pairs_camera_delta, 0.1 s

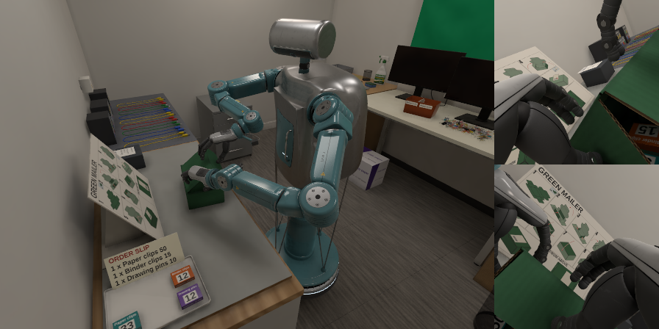R -144 -24 1026, -43 83 36, -85 -24 -47, 51, tips 15 14 124, 21 79 126, 4 79 125. L -185 73 973, -25 50 83, 86 51 -4, 52, tips 15 -14 124, 22 -80 126, 4 -81 126. Base. Camera 1493, -1 -84 -54

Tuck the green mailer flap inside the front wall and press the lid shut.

R: position x=-8 y=+11 z=+4 rotation rx=+1.9 ry=+3.1 rz=-5.1 grip=-1 thumb thumb_x=+0 thumb_y=+1 thumb_z=+0 index index_x=+0 index_y=+0 index_z=+0 middle middle_x=+0 middle_y=+0 middle_z=+0 | L: position x=-1 y=+6 z=+4 rotation rx=+0.0 ry=-0.2 rz=+0.2 grip=+6 thumb thumb_x=-3 thumb_y=+6 thumb_z=+1 index index_x=+0 index_y=+0 index_z=+0 middle middle_x=+0 middle_y=+0 middle_z=+0 | base forward=+0 left=+0 turn_left=+0.0
